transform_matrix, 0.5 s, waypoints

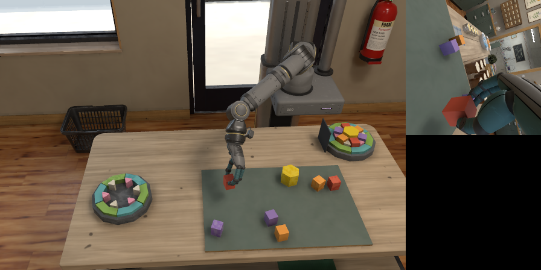R 626 -344 96, 22 -38 -90, 96 26 12, 27, tips 13 18 104, 20 57 105, 6 58 105. Base. Camera 1419 -447 974, -75 2 -66, 3 100 -1
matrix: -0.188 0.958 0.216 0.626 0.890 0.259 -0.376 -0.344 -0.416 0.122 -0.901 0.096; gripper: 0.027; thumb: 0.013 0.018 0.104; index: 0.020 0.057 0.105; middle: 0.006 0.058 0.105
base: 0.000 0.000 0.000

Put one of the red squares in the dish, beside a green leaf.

matrix: -0.186 0.958 0.217 0.607 0.888 0.259 -0.379 -0.390 -0.419 0.122 -0.900 0.096; gripper: 0.012; thumb: 0.014 0.030 0.102; index: 0.019 0.050 0.103; middle: 0.005 0.053 0.104
